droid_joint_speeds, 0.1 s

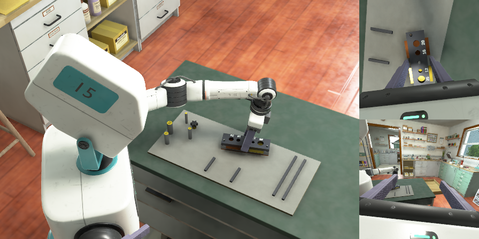R joints -4 52 112 142 -41 94 23, 191 -297 466, 84 54 -7, 53 -84 -8, 128. L joints 74 29 -67 46 -112 103 170, 567 344 46, -19 8 -98, 41 91 0, 62. Torso joints 347. Base. Camera 161 -837 1363, 10 71 -70, 98 -19 -5

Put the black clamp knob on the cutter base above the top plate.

[0.00, 0.01, 0.01, 0.00, 0.00, 0.00, 0.01, 0.00, 0.05, 0.13, 0.02, 0.22, 0.04, 0.13, -0.02, 0.52, 0.000, 0.000, 0.000, 0.00]
